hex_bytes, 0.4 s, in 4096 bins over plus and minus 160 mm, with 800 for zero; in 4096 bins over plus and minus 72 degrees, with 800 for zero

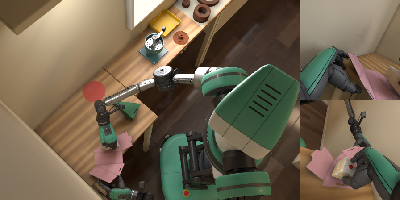R -122 1584 370, -4 97 -24, 41 -21 -89, 20, tips 16 21 124, 15 69 125, 6 45 64, -10 42 57, -22 42 52. L -134 1606 205, -52 44 73, 85 30 43, 61, tips 15 5 124, 15 -99 125, 6 -43 74, -10 -40 66, -22 -39 59. Base. Camera 1635, 4 93 36, 100 -4 0

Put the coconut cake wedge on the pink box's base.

80A7DC876800800800F168008008008008008008008008008008008008008008008008008008008008005D4800800800800800800800800800800800800800800800800800800
